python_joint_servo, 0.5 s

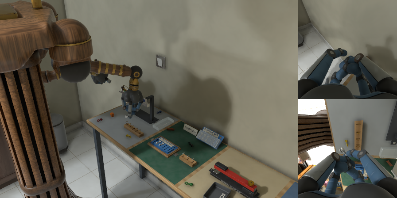R joints -89 75 109 103 -75 -85 19, 463 95 145, -18 -2 -98, 78 -61 -13, 0, tips 0 19 148, 8 0 177, 0 -23 111, -7 0 176. L joints -59 -48 62 126 2 -68 -139, 520 607 175, 57 48 -67, 69 17 71, 0, tips 0 -20 147, 15 0 179, 0 24 109, -15 0 179. Torso joints 509. Base. Camera -164 -1242 1059, 43 76 -48, 86 -50 -2
right.servo_j([-1.558, 1.310, 1.901, 1.799, -1.308, -1.491, 0.336])
right.gripper.move(0.000)
right.move_thumb(0.000, 0.019, 0.148)
right.move_index(0.008, 0.000, 0.177)
right.move_middle(0.000, -0.023, 0.111)
right.move_ring(-0.007, 0.000, 0.176)
left.servo_j([-1.035, -0.844, 1.083, 2.192, 0.028, -1.183, -2.433])
left.gripper.move(0.000)
left.move_thumb(0.000, -0.020, 0.147)
left.move_index(0.015, 0.000, 0.179)
left.move_middle(0.000, 0.024, 0.109)
left.move_ring(-0.015, 0.000, 0.179)
torso.move(0.509)
base.move(0.000, 0.000, 0.000)

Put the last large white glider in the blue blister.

right.servo_j([-1.411, 1.327, 1.890, 1.784, -1.404, -1.534, 1.095])
right.move_thumb(0.000, 0.026, 0.140)
right.move_index(-0.005, 0.000, 0.169)
right.move_middle(0.000, -0.025, 0.112)
right.move_ring(0.004, 0.001, 0.169)
left.servo_j([-1.034, -0.844, 1.082, 2.192, 0.027, -1.181, -2.432])
left.gripper.move(0.001)
left.move_thumb(0.000, -0.026, 0.140)
left.move_index(0.014, 0.000, 0.179)
left.move_middle(0.000, 0.026, 0.113)
torso.move(0.510)
